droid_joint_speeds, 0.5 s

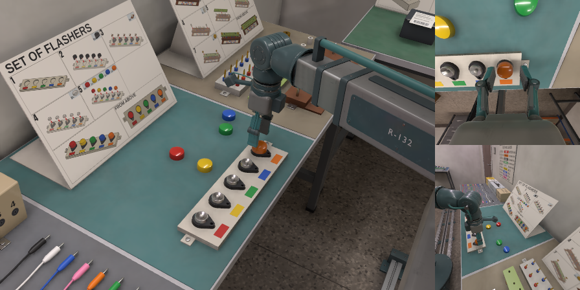R joints 24 85 43 42 0 -85 -24, 547 -219 59, 0 0 -100, 0 -100 0, 49. Torso joints 623. Camera 213 649 771, 35 -69 -63, -86 -50 6

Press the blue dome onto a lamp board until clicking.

[0.07, 0.00, 0.118, 0.118, 0.00, 0.00, -0.07, 0.49, 0.000]
